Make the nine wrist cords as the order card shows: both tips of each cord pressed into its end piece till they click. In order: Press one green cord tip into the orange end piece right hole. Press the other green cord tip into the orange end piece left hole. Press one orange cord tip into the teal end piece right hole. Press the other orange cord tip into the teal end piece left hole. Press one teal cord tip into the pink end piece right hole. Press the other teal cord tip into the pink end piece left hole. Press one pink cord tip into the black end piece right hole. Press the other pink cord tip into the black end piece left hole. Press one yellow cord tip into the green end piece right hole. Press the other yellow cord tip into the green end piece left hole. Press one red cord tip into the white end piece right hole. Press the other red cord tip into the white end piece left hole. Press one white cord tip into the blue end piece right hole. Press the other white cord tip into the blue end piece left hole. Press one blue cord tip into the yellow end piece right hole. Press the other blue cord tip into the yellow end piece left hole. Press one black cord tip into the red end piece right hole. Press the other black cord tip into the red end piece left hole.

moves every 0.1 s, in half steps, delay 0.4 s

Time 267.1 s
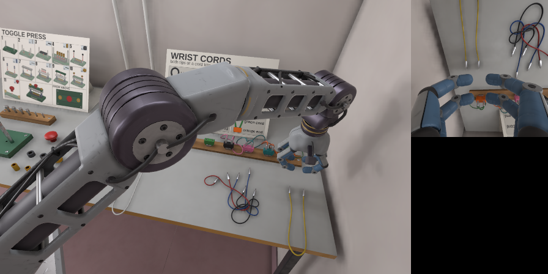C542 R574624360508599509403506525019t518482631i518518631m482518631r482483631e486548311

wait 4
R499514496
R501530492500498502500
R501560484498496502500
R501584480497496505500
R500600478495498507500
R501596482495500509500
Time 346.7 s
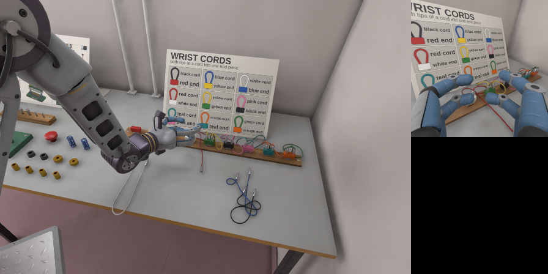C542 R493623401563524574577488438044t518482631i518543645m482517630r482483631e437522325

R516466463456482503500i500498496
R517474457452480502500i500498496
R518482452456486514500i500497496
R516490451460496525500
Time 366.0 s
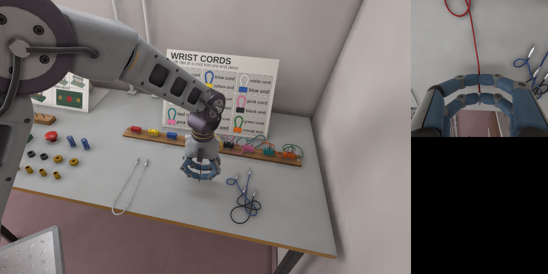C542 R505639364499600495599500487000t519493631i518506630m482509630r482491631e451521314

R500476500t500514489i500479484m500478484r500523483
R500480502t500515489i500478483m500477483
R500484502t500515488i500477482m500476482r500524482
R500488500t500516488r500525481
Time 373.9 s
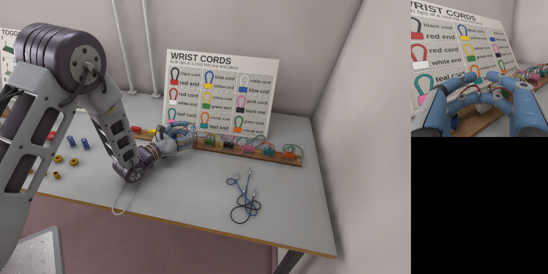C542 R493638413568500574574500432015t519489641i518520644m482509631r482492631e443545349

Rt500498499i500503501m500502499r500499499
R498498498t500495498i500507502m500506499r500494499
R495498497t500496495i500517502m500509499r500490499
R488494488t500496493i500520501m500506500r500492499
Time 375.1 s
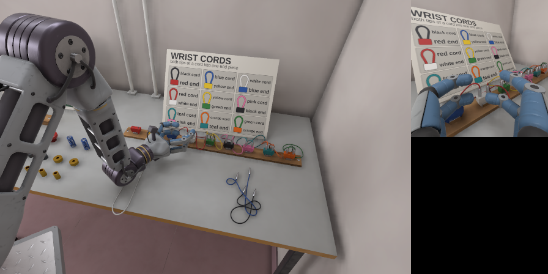C542 R487633407568500574574500432047t519482631i518545647m482517631r482482631e440541347

Ri500497496
Ri500497496
Ri500498496
Ri500498496
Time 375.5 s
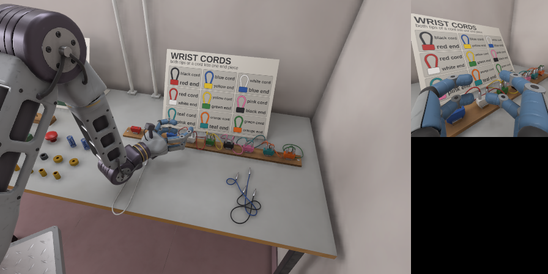C542 R486630406568500574574500432045t519482631i518543646m482517631r482483630e438537344

Ri500498496
Ri500498496
Ri500497496
hold
Ri500497497
Ri500497496
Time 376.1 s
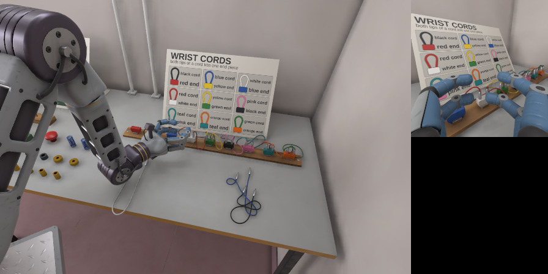C542 R486630406568500574574500432039t519482631i518538638m482517631r482483630e438537344

Ri500497496
Ri500498497
Ri500498498
Ri500498499
Ri500497499
Ri500497500
Ri500497500
Ri500497500
Ri500497500
Ri500497500
R498500498i500497500
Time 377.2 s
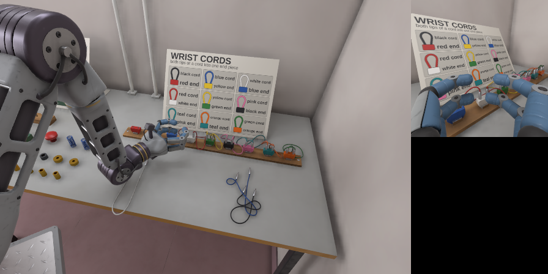C542 R486630406568500574574500432031t519482631i518529630m482517631r482483630e438537344

R497498496i500497500
R492494491i500496500
R490490488498500500500
R485488486i500497500
R485486484496498499500i500497500
R485484484491496495500i500497500
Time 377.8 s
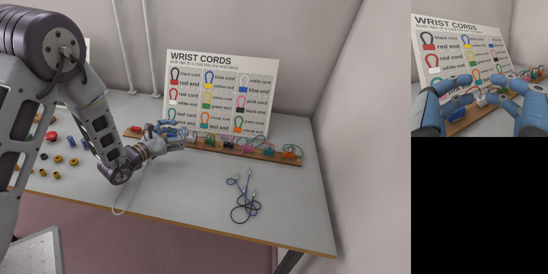C542 R486630406568500574574500432026t519482631i518525630m482517631r482483630e438537344

R487478486480496491500i500497500
R488476492462492482500i500497500
R489472494447488475500
R493470493440484470500
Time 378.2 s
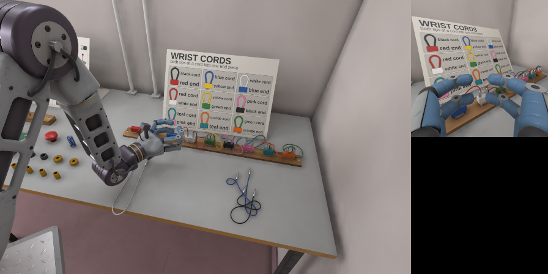C542 R483628403567501574574499433022t519482631i518521630m482517631r482483630e436534342

R493470495440482468500
R493470497439478466500
R494470499441474463500
R491472497441470463500
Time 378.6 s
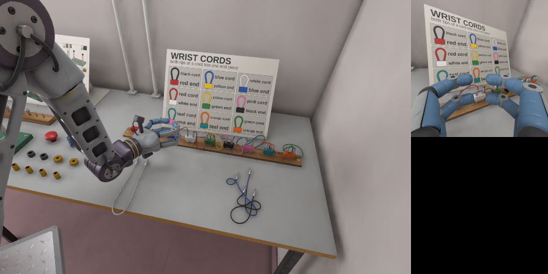C542 R481624401564512576576475440019t519482631i518518630m482517631r482483630e432525332

R489476494441466463500
R482480491443462463500
R482486487443460463500
R480494487441456465500
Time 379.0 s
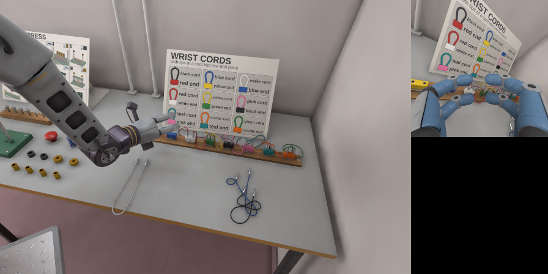C542 R479618400558528576571437469019t519482631i518517630m482517631r482483630e427515316

R480498487441452465500
R480504487443450465500
R480506487445446465500
R480506487447440460500
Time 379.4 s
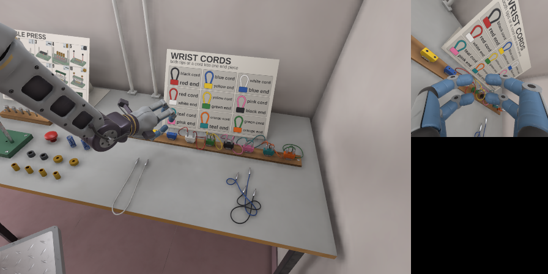C542 R476615399549545575553417515019t519482631i518517630m482517631r482483630e423509303

R482508487449434454500
R486506490460448466500
R487506494472468491500
R489504496476486504500
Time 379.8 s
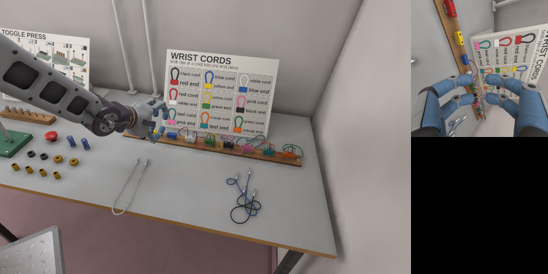C542 R471616396538563568519423561019t519482631i518517630m482517631r482483630e420506296

R493504495477490508500
R493504495474480500500
R489506494468456489500
R486508492462434480500
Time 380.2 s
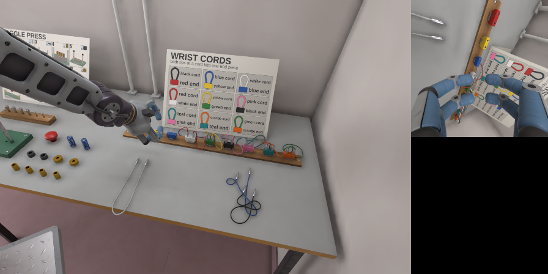C542 R468617394530574560479444580019t519482631i518517630m482517631r482483630e420506294

R486508490458426479500
R482510491455424483500
R482512491454422490500
R482512491454420494500
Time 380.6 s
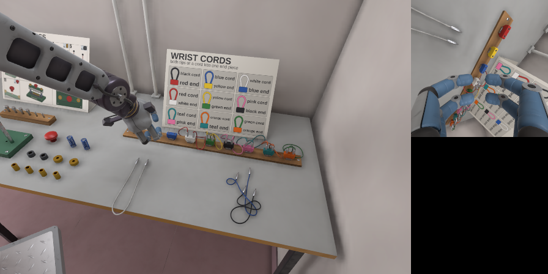C542 R466619392521584550464459584019t519482631i518517630m482517631r482483630e420506295

R482510491459424499500
R485510493466432502500
R489508494474450502500
R493506497482466503500
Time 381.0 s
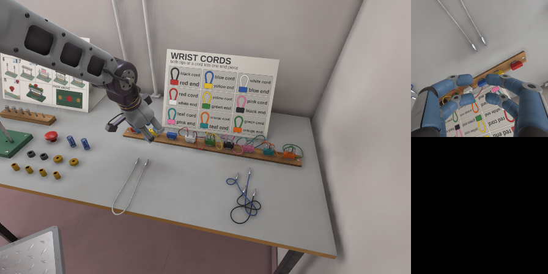C542 R462621390511595530421489561019t519482631i518517630m482517631r482483630e422508300

R496502499490482502500
hold
hold
hold
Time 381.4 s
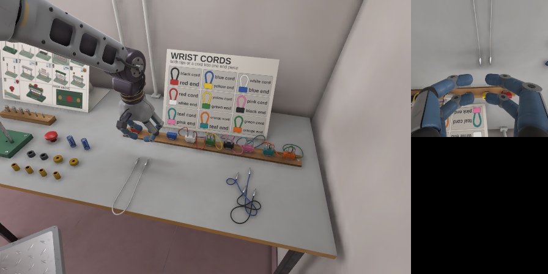C542 R459623387502600509402500520019t519482631i518517630m482517631r482483630e425511308

hold
R495508497502502500500
R488520492504504499500
R478542488506506497500
R469560483508508497500
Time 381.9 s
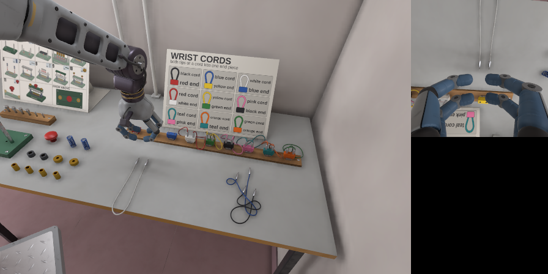C542 R458623387501600505401500512019t519482631i518517630m482517631r482483630e426512310

R464570480508506499500
R464570480506506499500
R471572485498504500500
R478572490494500503500
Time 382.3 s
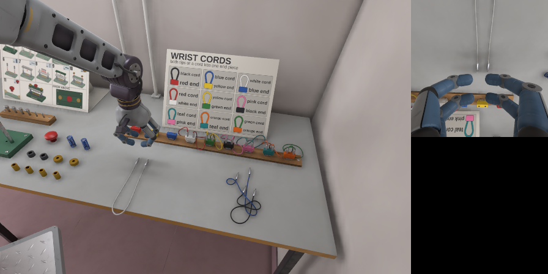C542 R455629385502600507401501515019t519482631i518517630m482517631r482483630e425511310

R489558496492500503500
R496540499494500503500
R500528500
R500526500
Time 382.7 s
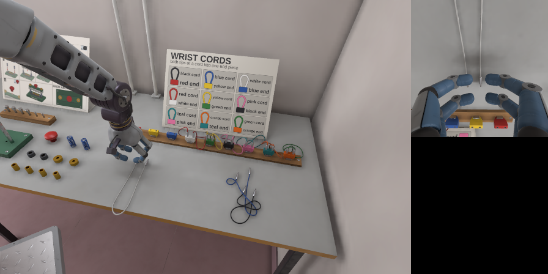C542 R449644382503600509402501518019t519482631i518517630m482517631r482483630e424513313

R498518500
R498514500
R494506501
R488504502
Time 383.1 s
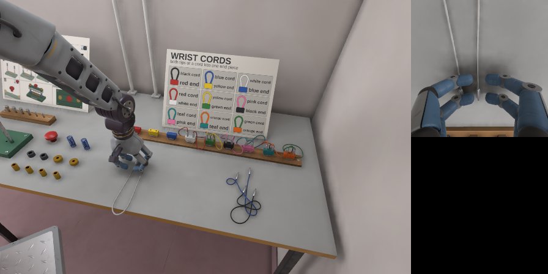C542 R448652382501600506402500518019t519482631i518517630m482517631r482483630e427517321

R482502503
R482502503t500501500
R482504503
R484504503
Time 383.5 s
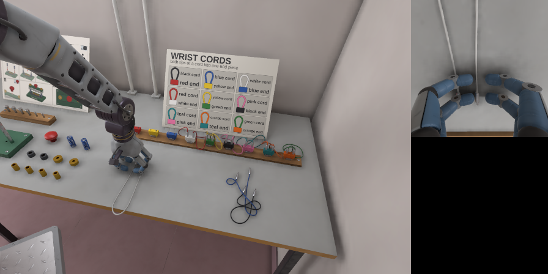C542 R447654382501600506402500518019t519482631i518517630m482517631r482483630e427518323

R488502502
R496502501i500501501
R504502499
R510502498t500499501
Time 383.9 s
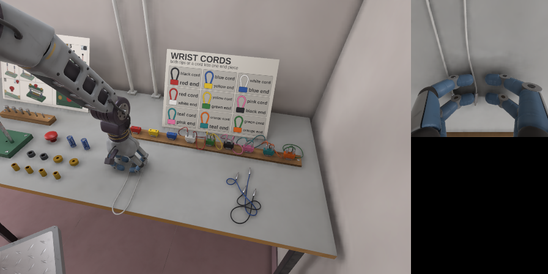C542 R443655382501600506402500518017t519483630i518517630m482517631r482483630e426518323

R510504498
R506506499
R502508500
Rt500498501
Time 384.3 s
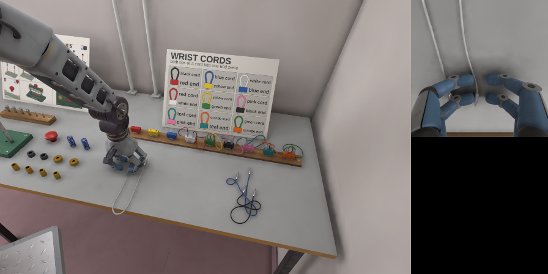C542 R443655383501600506402500518017t519484630i518517630m482517631r482483630e425518323

Rt500497502i500501502
hold
hold
hold
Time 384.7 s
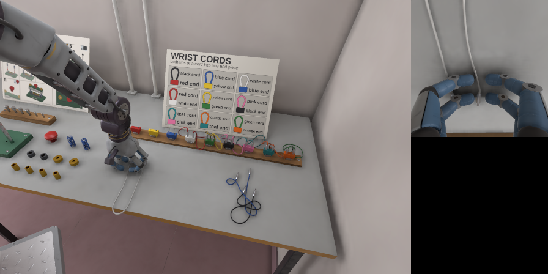C542 R444655382501600506402500518017t518484630i518517630m482517631r482483630e426518323

Rt500499502i500500502m500499500r500501500
Rt500503501i500496501m500495500r500504500
Rr500505500
Rt500503501i500496501m500495500
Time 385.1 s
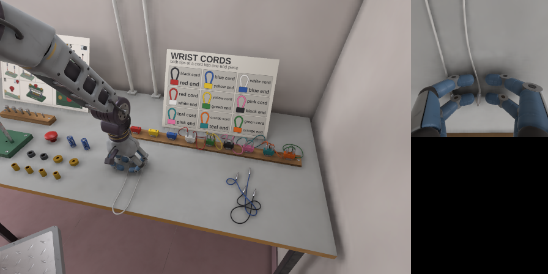C542 R444655382501600505402500518017t518484629i518517630m482517631r482483630e426518323

Rt500502501i500496501m500495500r500505500
R500506498500500500500t500502501i500496501m500495500r500505500
Rt500502501i500496501m500495500
Rt500503501i500496501m500498500r500500501
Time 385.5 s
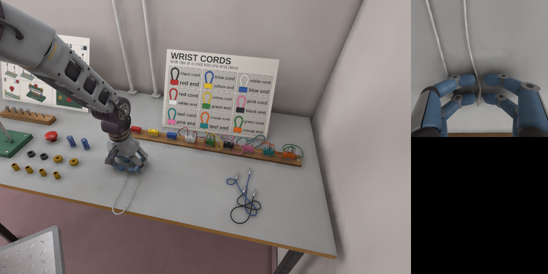C542 R444655382501600505402500518011t518487629i518514629m482513631r482486630e426518323

R500506500t500503501i500496501m500500499r500499500
Rt500503501i500496501
Rt500503501i500496501
Rt500503501i500496501
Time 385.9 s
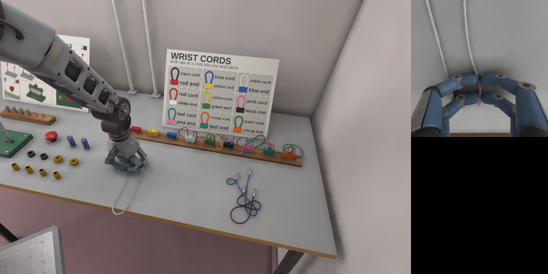C542 R444655382501600505402500518005t518489630i518510630m482509631r482490631e426518323

Rt500503501i500496501
Rt500504501
Rt500499500i500499500m500499500r500502499
Rt500502498i500495497m500496498r500505497
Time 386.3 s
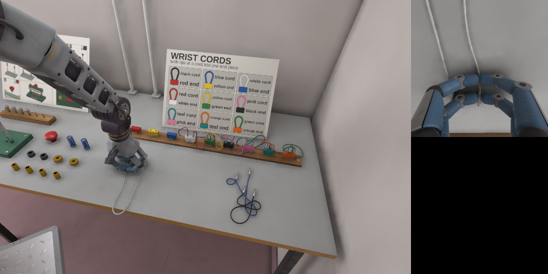C542 R444655382501600505402500518000t519493630i518506630m482510630r482489631e426518323

Rt500503497i500493496m500493497r500507496
R500502500t500503499i500494498m500495498r500506498
R500498500t500504499i500494498m500495498r500506498
R500492500t500504498i500494497m500494497r500506497
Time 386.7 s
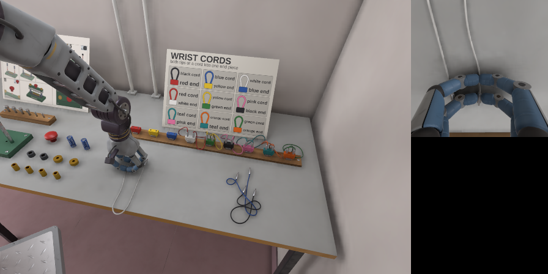C542 R444655382501600505402500518000t519493630i518506631m482510630r482489631e426518323

R500488500
R500490500i500493496r500506497
hold
hold
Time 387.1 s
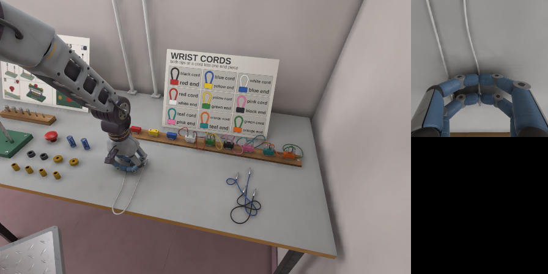C542 R444654382501600505402500518000t519493631i518505631m482509630r482490630e426518323

R500490500
R500482500t500508495i500488492m500489493r500511493
R500474500m500488493r500512493
R500472500t500509494i500487491m500487492r500513492
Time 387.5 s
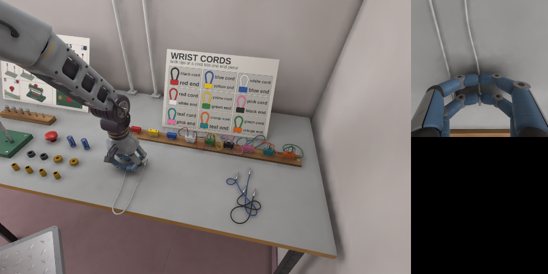C542 R444653382501600505402500518000t519493631i518505631m482509630r482490630e425517322

R500468500i500486491m500486492r500514492
R500466500t500510493i500485490m500485491r500515491
R500466500m500485490r500515490
R500466500t500511493i500484489m500484490r500516490
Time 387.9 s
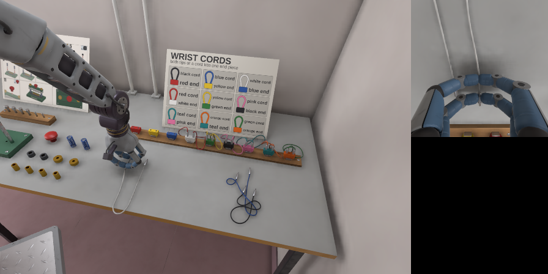C542 R444649382501600505402500518000t519493631i518505631m482509630r482490630e425516320

R500468500t500511492i500483488m500483489r500517489
R500466500t500512491i500482487m500482488r500518488
R500466500r500519488
R502468502t500513491i500481486m500481487r500519487
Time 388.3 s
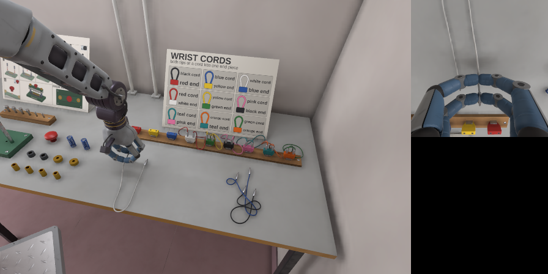C542 R444642382501600506402500518000t519493631i518505631m482509630r482490631e423513315

R502470502t500513490i500480485m500480486r500520486
R500472500t500514490r500521486
R498476500t500514489i500479484m500479485r500521485
R500480500t500515489i500478483m500478484r500522484
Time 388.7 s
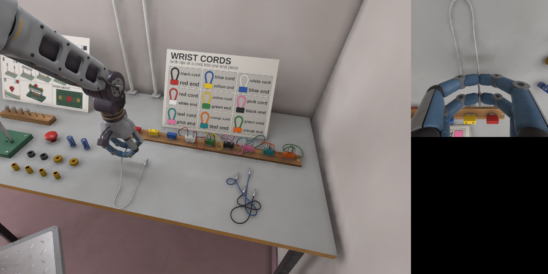C542 R444635382501600505402500518000t519493631i518505631m482509631r482490631e422511311

R500484500t500515488m500477483r500523483
R500488500t500516488i500477482
R500494500t500516487i500476481m500476482r500524482
Rt500517487i500476480m500475481r500525481
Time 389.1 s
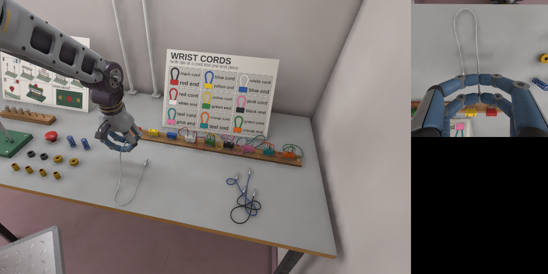C542 R444630382501600505402500518000t519493631i518505631m482509631r482491631e421510308

Ri500475479
Rt500518486m500474480r500526480
Ri500474478m500473479r500527479
Rt500509507i500503506
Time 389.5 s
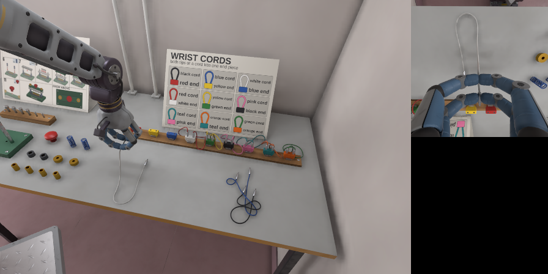C542 R444628382501600505402500518000t519494631i518505631m482509631r482491631e420509306

Rt500496509i500508507
Ri500509507
Rt500492504i500509505
Ri500507505
Ri500506504
Ri500505504
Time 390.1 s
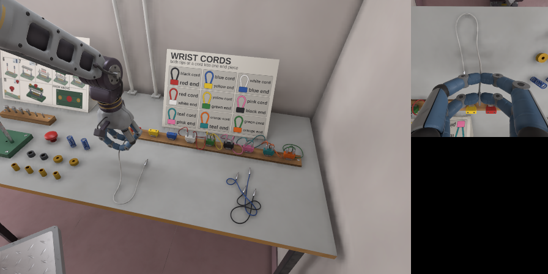C542 R444628382501600505402500518000t519497637i518509636m482509631r482490631e420509306

hold
hold
hold
hold
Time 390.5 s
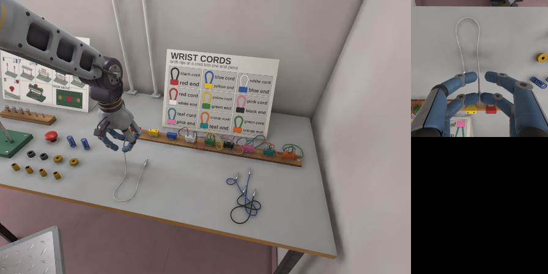C542 R444628382501600505402500518013t519489641i518518642m482509631r482490631e420509306

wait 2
R504472487508512499500
R507442470516530497500
R512412449526556498500
R514400439535578502500
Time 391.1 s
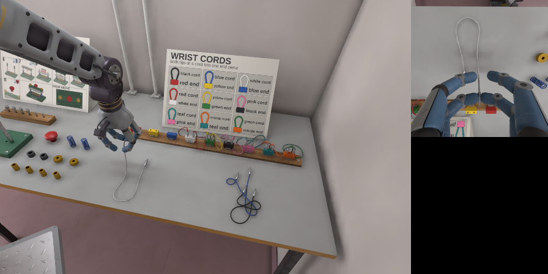C542 R444628382501600505402500518016t519489641i518522645m482509631r482490631e420509306

R511380431543586505500
R507368434550586508500
R504364451555582513500
R503368473556578519500
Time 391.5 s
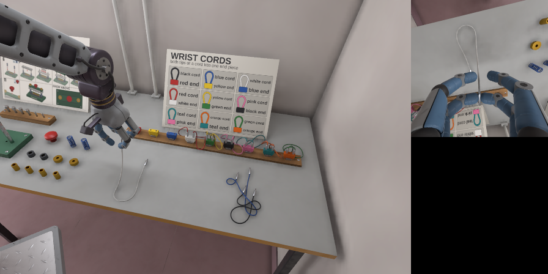C542 R446616376505598518410497544016t519489641i518522645m482509631r482490631e416505293

R511378504555572523500
R519388529552570530500
R525406549547566537500
R528420554546562541500
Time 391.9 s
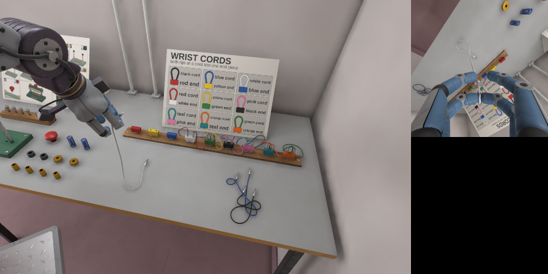C542 R447589365517587546450467580016t519489641i518521645m482509631r482490631e402504257

R526434554542560546500
R522444547543558549500
R517452540541554552500
R513454528541552552500
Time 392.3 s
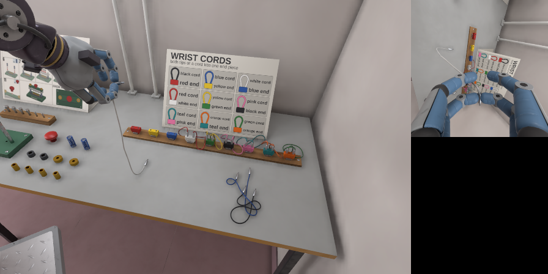C542 R451566371525573564500434575016t519489641i518521645m482509631r482490631e397507246

R510454521544550553500
R504454511544550555500
R500456498544546557500
R493458485544544557500
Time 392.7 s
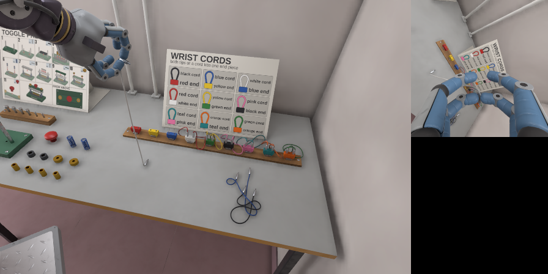C542 R456555380529562573550425544016t519489641i518521645m482509631r482490631e398506249

R487466472545542559500
R481476463543540560500
R477484451542534556500
R474488444537528550500
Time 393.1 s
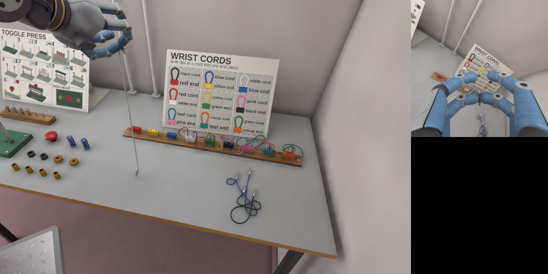C542 R457545382532551580584446501016t519489641i518521645m482509631r482490631e397506247

R473494438529520538500
R471498438520512523500
R471502438514506508500
R471502440510502500500
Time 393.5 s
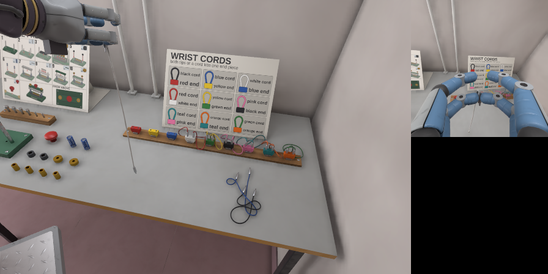C542 R453540374535540585594487467016t519489641i518521645m482509631r482490631e393510237

R473500440508500497500
R473500440508500497500
R474502446508500497500
R478502455508500497500
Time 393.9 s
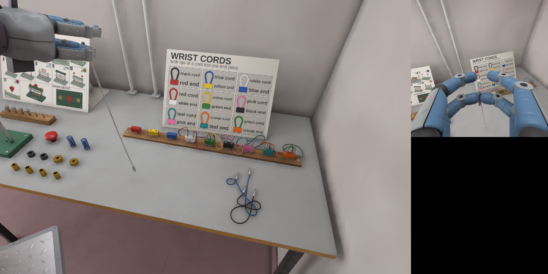C542 R447540361537533587591506460016t519489641i518521645m482509631r482490631e386518222

R484500466506500497500
R490500475504500497500
R494500487
hold
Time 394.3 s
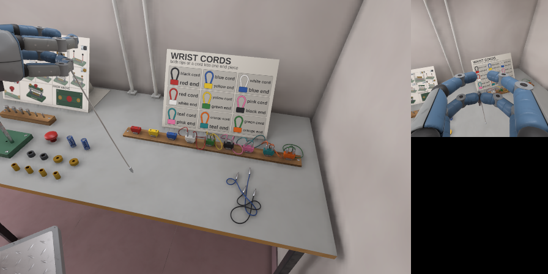C542 R442540350537526589591506460016t519489641i518521645m482509631r482490631e381528209

hold
R500500500
hold
hold
